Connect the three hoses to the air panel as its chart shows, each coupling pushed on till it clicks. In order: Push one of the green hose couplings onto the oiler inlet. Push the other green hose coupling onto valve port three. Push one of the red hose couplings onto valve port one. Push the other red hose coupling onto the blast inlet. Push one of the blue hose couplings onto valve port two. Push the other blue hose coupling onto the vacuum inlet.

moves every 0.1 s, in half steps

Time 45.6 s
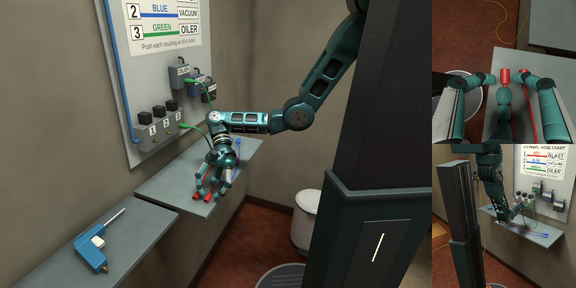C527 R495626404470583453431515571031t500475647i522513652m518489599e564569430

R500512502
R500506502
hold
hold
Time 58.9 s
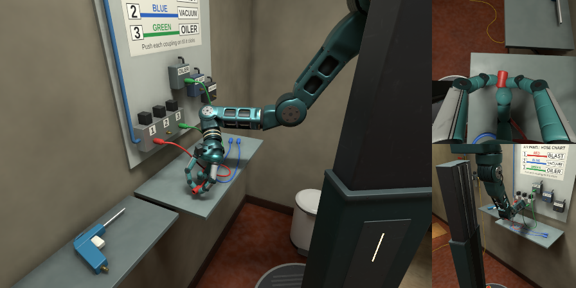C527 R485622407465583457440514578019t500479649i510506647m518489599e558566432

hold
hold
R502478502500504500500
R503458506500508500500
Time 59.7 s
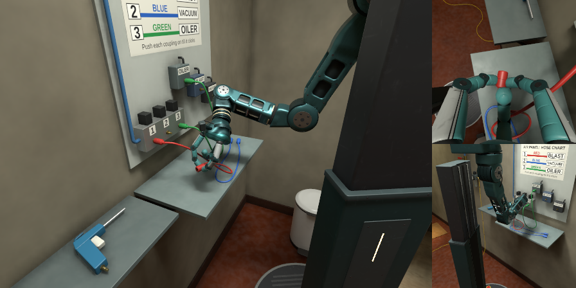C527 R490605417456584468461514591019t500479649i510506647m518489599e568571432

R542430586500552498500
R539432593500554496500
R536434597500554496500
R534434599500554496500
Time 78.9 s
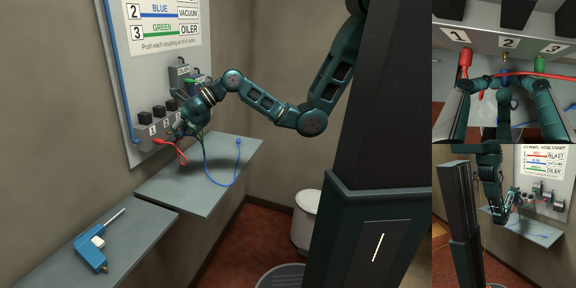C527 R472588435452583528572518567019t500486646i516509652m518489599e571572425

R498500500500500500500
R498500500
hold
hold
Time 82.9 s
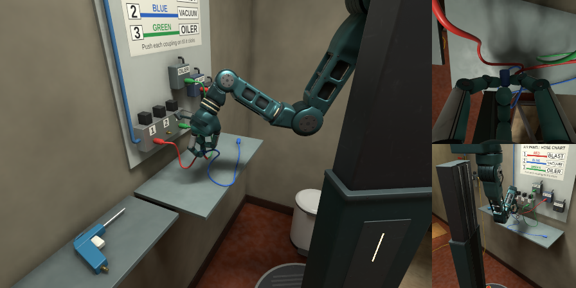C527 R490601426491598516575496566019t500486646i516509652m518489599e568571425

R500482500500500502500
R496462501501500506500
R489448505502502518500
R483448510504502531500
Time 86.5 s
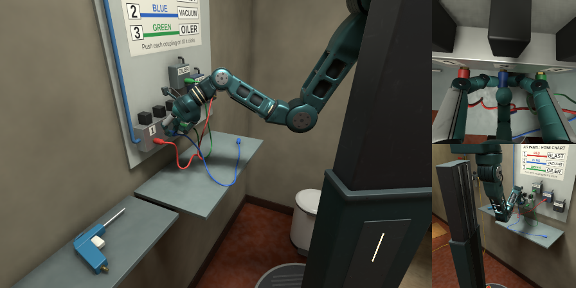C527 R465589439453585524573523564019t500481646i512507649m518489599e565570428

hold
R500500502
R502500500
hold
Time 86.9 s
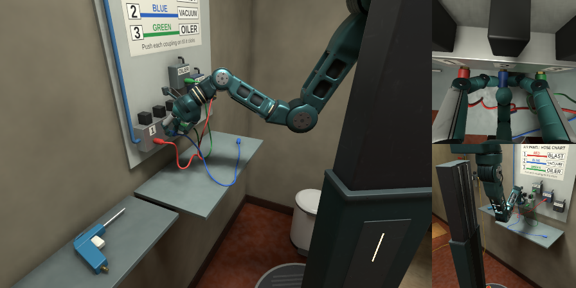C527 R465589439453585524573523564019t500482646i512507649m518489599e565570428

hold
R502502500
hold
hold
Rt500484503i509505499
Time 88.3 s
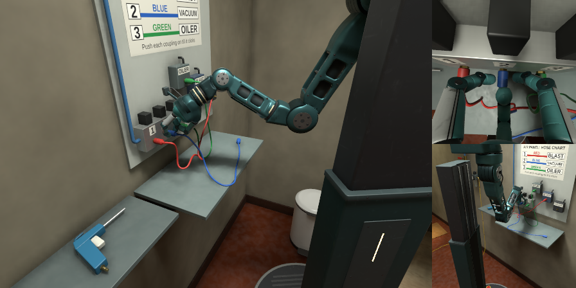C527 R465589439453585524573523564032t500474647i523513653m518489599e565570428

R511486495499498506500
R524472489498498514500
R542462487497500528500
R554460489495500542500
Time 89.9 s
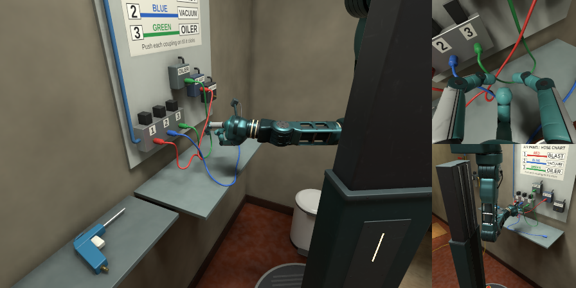C527 R499596448433545558569567528032t500474647i522513653m518489599e615575424

R547542558491544477500
R546536566487544472500
R547532574486542468500
R544526580484540468500
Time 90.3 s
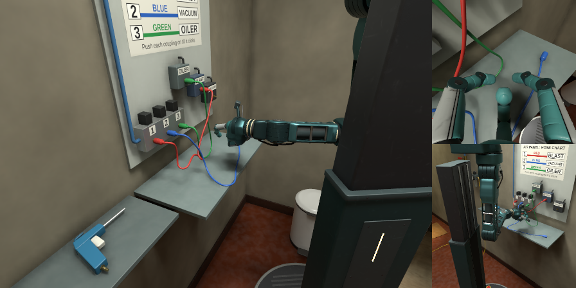C527 R510605462463561570585553498032t500474647i523513653m518489599e612576423

R542522588484538470500
R539522595481534471500
R536528599477532471500
R531532591477524473500
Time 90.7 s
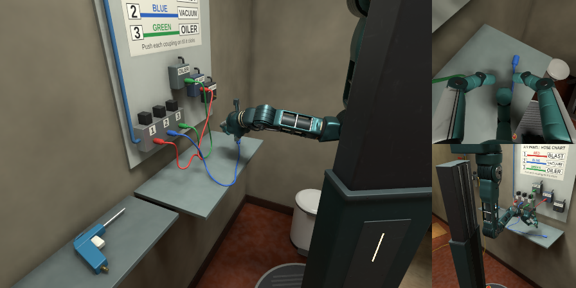C527 R519611482495575565590532470032t500474647i522513653m518489599e602577422

R525536576481516477500
R519536555484510484500
R512532534489504491500
R506522517495502495500
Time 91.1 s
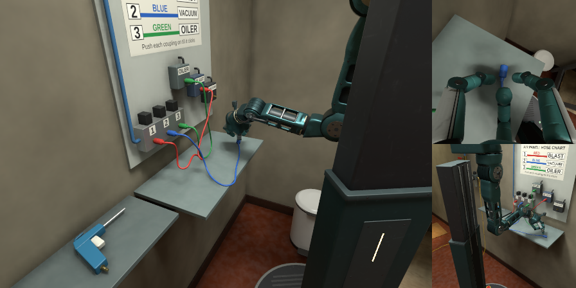C527 R524619493510583555590516460032t500474647i522513653m518489599e593577425

R501512508498500498500
hold
hold
R500500500
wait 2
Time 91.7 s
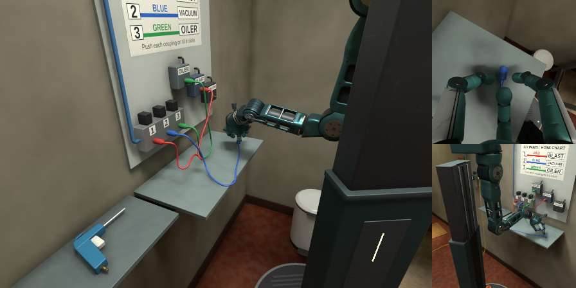C527 R524620495511583555590515460032t500474647i522513653m518489599e592577426

R498506504500510500500
R497514508500522500500
R495516511500528500500
R495518509500526500500
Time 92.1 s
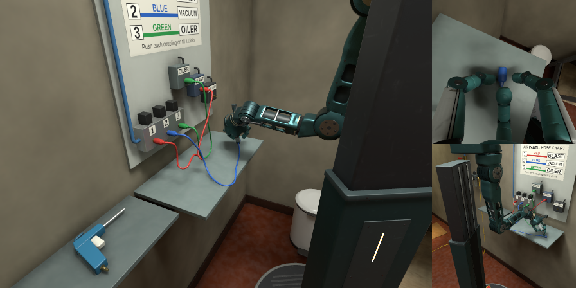C527 R524622496517583553585515449032t500474647i522513653m518489599e588576427

R495520505500516500500
R500524502
R502520500
R502514500
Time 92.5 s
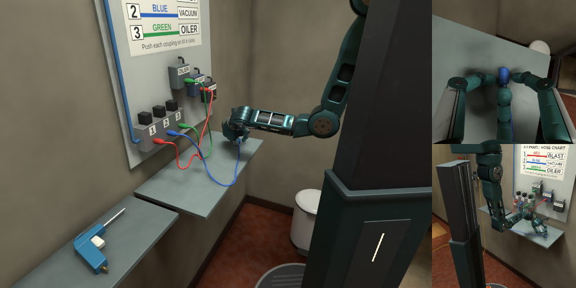C527 R523627497521583551581515443032t500474647i522513653m518489599e585576429

hold
R498502500
hold
hold
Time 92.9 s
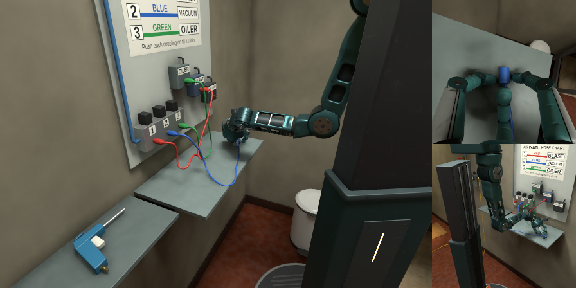C527 R523628497521583552581515443032t500474647i522513653m518489599e585576429

Rt500511499i491495500
Ri483490493
Ri481489491
Rt500505499i482490489
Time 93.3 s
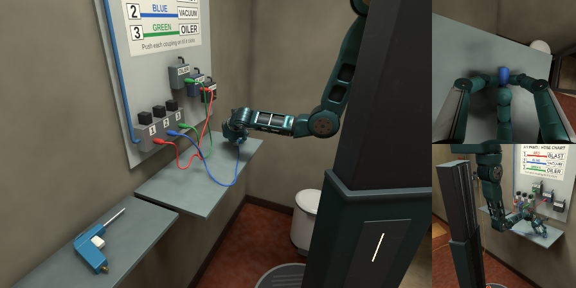C527 R523628497521583552581515443021t500482647i515508651m518489599e585576429

Rt500510494i482490489
Rt500511494i482490489
Rt500513493
Rt500514492
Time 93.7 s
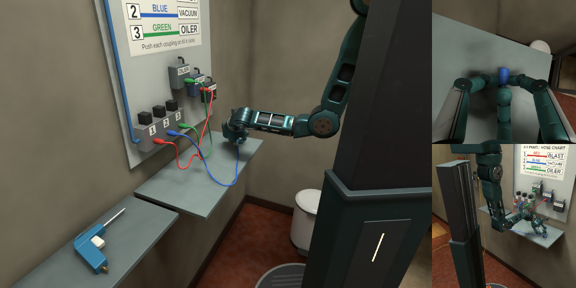C527 R523628497521583552581515443020t500482647i514508651m518489599e585576429

Rt500516492
hold
hold
hold
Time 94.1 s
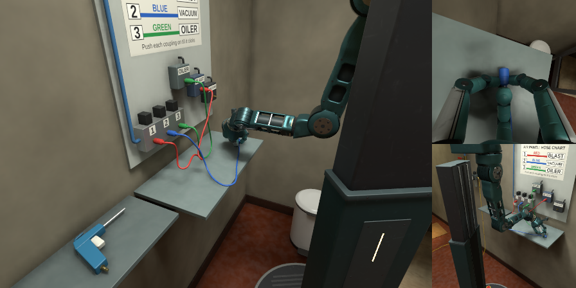C527 R523628496521583552581515443019t500484647i515509651m518489599e585576429

R502482500505498505500
R502466502513494510500
R500458504526484519500
R499458508533476524500
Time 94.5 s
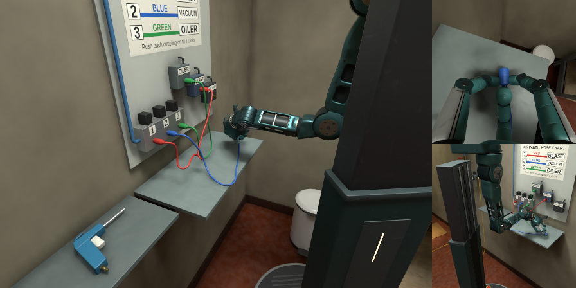C527 R523622497512579560582526449019t500484647i515509651m518489599e590576426

R501460512537468529500
R500462514537464529500
R499472510528468522500
R497478508518472514500
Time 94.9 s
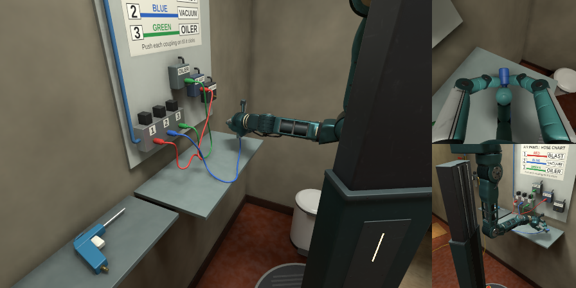C527 R522614500483562576583550477019t500484647i515509651m518489599e603577420

R497476510515476512500
R497476508513474510500
R495472505511464505500
R495464507510456501500
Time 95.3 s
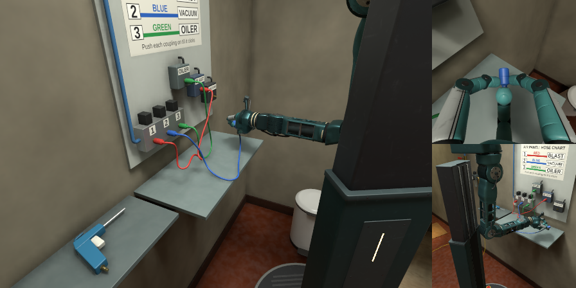C527 R520608502463553576582557500019t500484647i515509652m518489599e606576416

R497460510507454495500
R497456512501456488500
R496456514498456482500
R496452516495456477500
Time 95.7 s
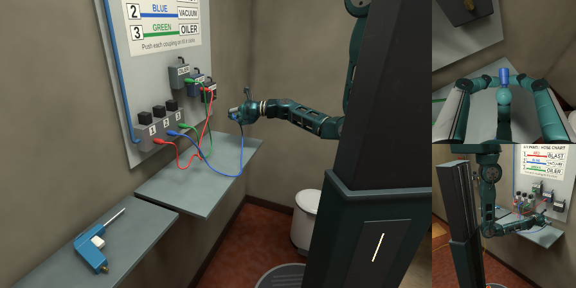C527 R519600503445555563582551527019t500484647i515509652m518489599e602576417

R494446517493458473500
R492442517494458469500
R490438515492458465500
R488438517493458463500
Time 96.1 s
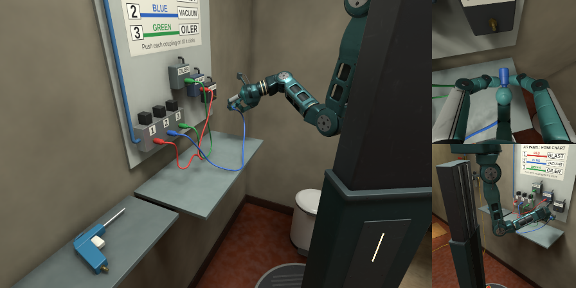C527 R518589506443570543579535550019t500485647i515509652m518489599e593576434

R481442520492462465500
R473452519494468469500
R466468516495478477500
R468482514498488488500
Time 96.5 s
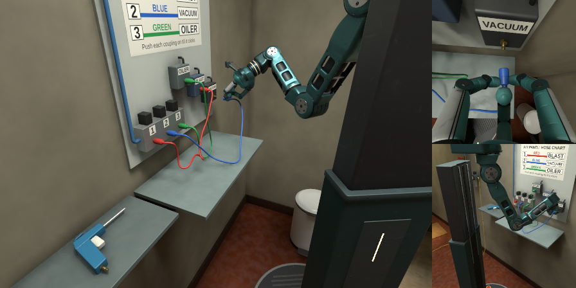C527 R514580510452583528573520565019t500485647i515509652m518489599e581569455

R479492507499494496500
R488496502
R494500501500500500500
R498500502
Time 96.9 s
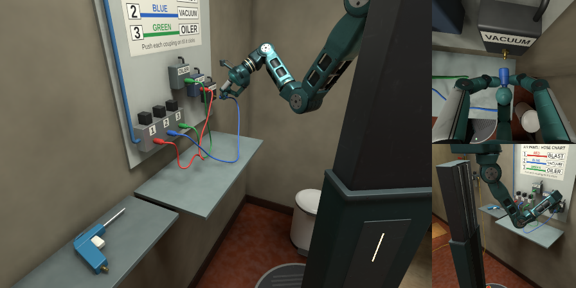C527 R511579511453584526572519567019t500484647i515509652m518489599e578567458

hold
hold
hold
R494498503496500501500
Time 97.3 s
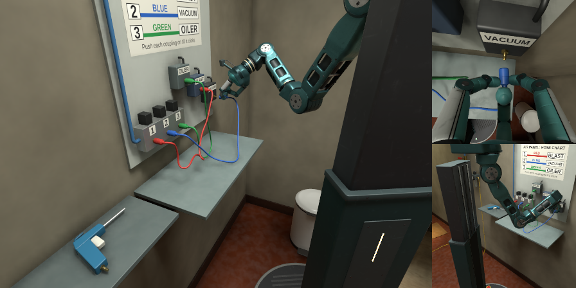C527 R511579511453584526572519567019t500484647i515509652m518489599e578567458

R485496508492502503500
R483498510494502503500
R483500508
R485500508
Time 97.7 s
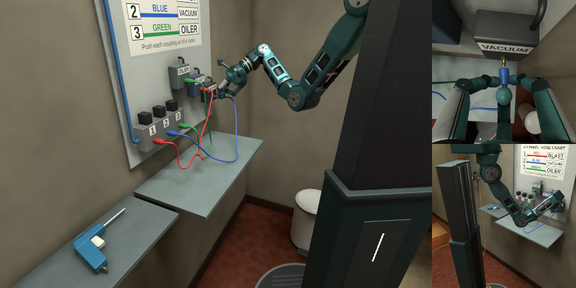C527 R508579513452585523572523565019t500484647i515509652m518489599e577565460

R485498508
R483500508
R478500511
R474500515
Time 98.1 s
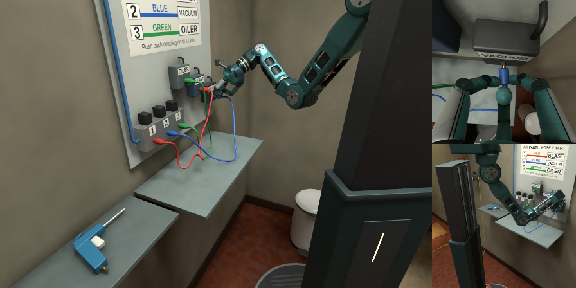C527 R505579514452585523572523565019t500485646i515509652m518489599e575564462

R471500519t500501500
R469500520t500503498
R467500520t500505495
Rt500509494
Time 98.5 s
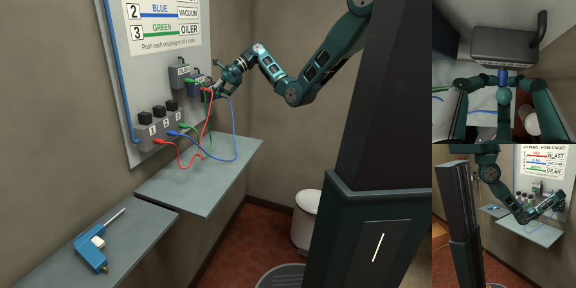C527 R503579515453585523572523565019t500480647i511506649m518489599e573562463

Rt500514493
R487500506t500520490
R496500503
R496500503
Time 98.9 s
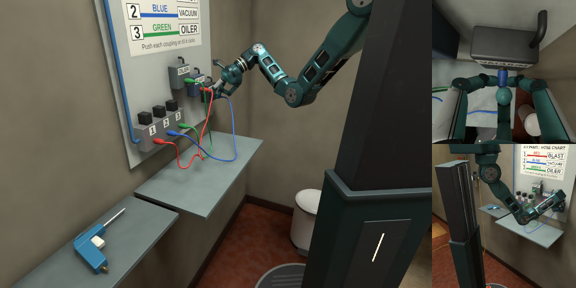C527 R503579515452585523572523566019t500480647i511506649m518489599e574563463

hold
hold
R500500502
R504500500
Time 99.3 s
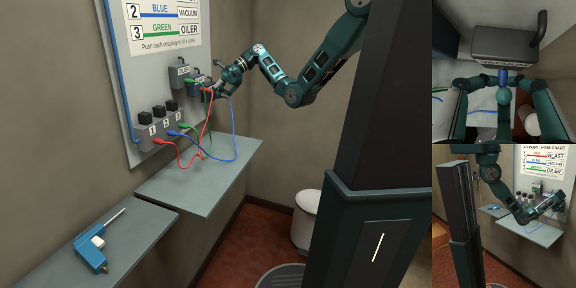C527 R503579515452585523572523565019t500481647i512507650m518489599e574563463

R504502500
hold
hold
Rt500486502i509505499
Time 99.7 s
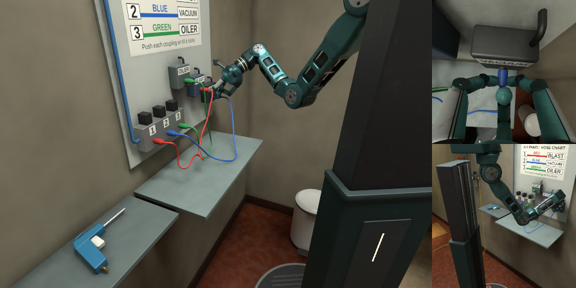C527 R504579515452584524572523565019t500481647i512507650m518489599e575563462

Rt500484501
Rt500487498i509505498
Rt500496499i510506502
Rt500505500i505503504
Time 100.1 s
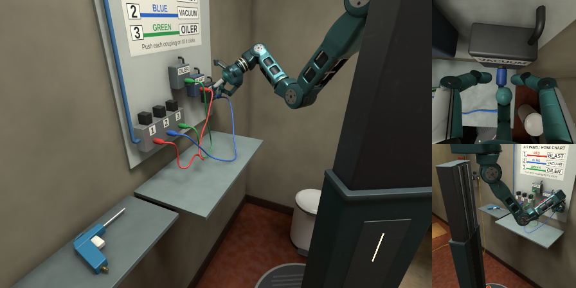C527 R504579515452584523572523565036t500467646i521512648m518489599e575563462

Rt500507501i501501504
hold
Rt500503500
hold
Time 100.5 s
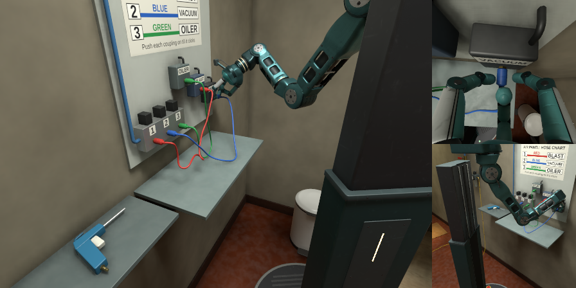C527 R504579515452584523572523565032t500474647i523513652m518489599e575563462

Rt500501500
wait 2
R513492494
R530484486
R552474474
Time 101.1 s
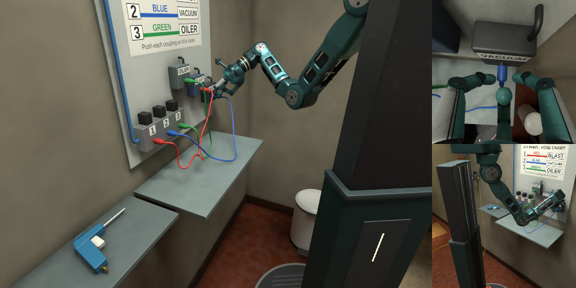C527 R507577514452584523572523565032t500475647i522513652m518489599e576564461

R566466468
R577462463
R581460462
R577462463
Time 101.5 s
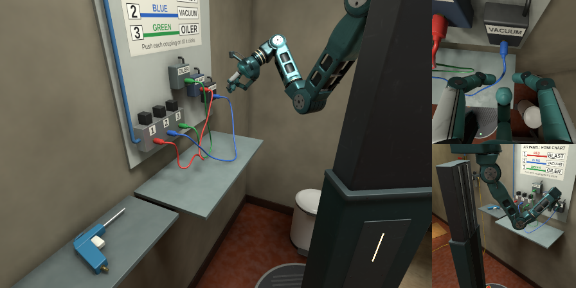C527 R522570506451584524572523565032t500475647i522513652m518489599e583568458

R567466466
R549476476
R532484486
R515492494
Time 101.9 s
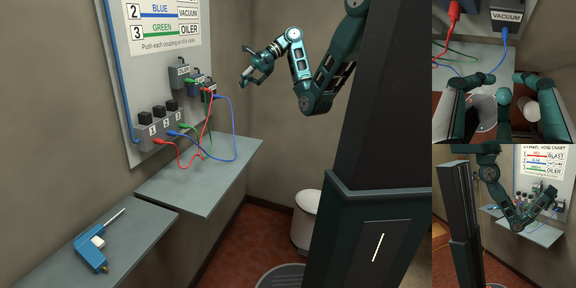C527 R533564501452584524572523565032t500475647i522513652m518489599e587569457

hold
hold
hold
hold
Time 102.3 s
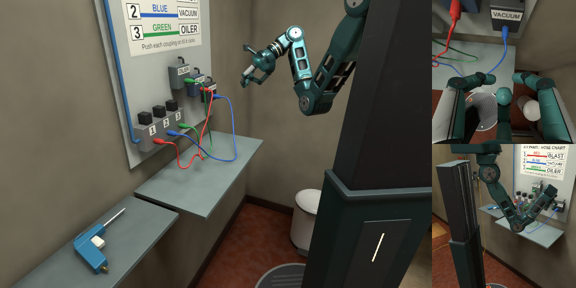C527 R533564501452584523572523565032t500475647i522513652m518489599e587569457

hold
hold
hold
hold
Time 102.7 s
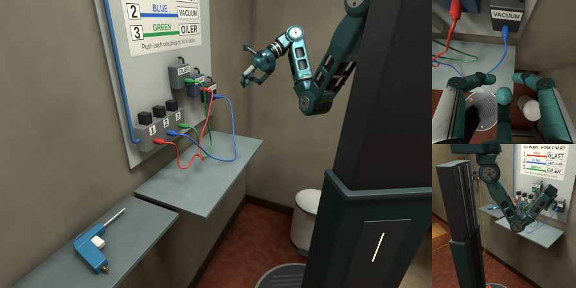C527 R533564501452584523572523565032t500475647i522513652m518489599e587569457

hold
hold
hold
hold
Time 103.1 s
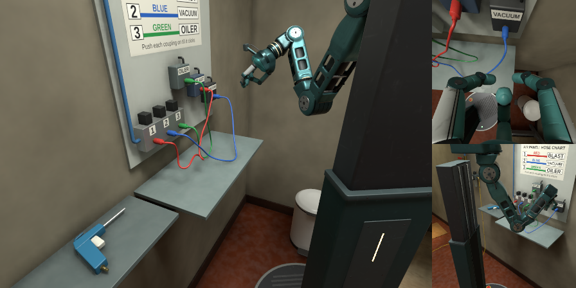C527 R533564501452585523572523565032t500475647i522513652m518489599e587569457

done
